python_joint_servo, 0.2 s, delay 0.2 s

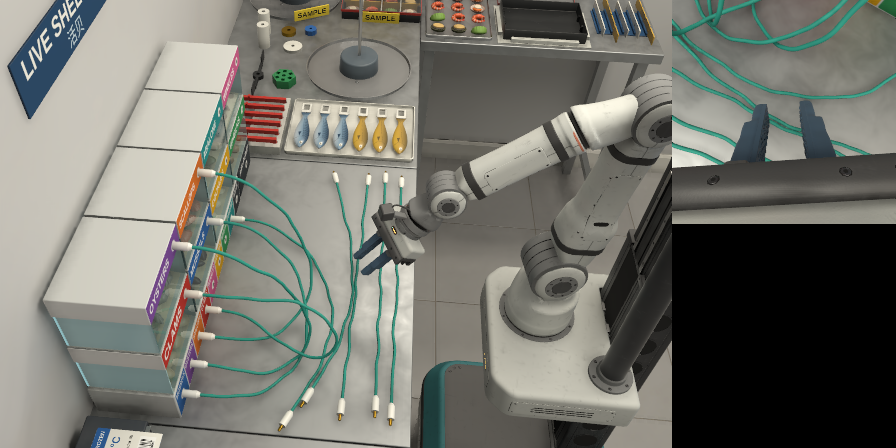R joints -9 -16 141 8 16 -31, 448 73 134, 63 14 -76, 47 -85 23, 27. Torso joints 377. Base. Camera 423 950 1181, 6 -68 -73, -99 -10 1
arm.servo_j([-0.164, -0.284, 2.452, 0.146, 0.274, -0.548])
arm.gripper.move(0.027)
torso.move(0.377)
base.move(0.000, 0.000, 0.000)

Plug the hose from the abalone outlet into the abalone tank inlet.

arm.servo_j([-0.438, -0.273, 2.400, 0.021, 0.342, -0.270])
